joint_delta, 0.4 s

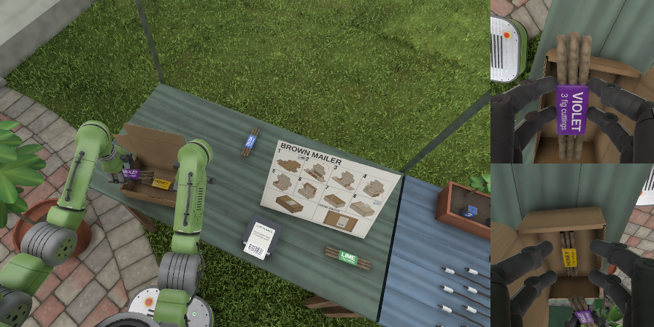R joints -8 -3 71 48 71 -140 -108, 546 -64 169, 7 29 -95, -100 8 -5, 37, tips 18 -27 147, 18 26 147, -18 26 147, -18 -26 147. L joints -4 -5 71 50 60 -148 -106, 536 166 147, 5 0 -100, 98 18 5, 31, tips 18 24 146, 18 -24 146, -18 -24 146, -18 24 146. Torso joints 778. Base. Camera 175 -336 1079, 48 8 -88, 22 -97 3

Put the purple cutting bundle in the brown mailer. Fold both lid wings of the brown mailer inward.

R718657400340796513316493t500503500i500498500m500498500r500502500 L412647351437440579427485t500494499i500512497m500513497r500488497 B500500500
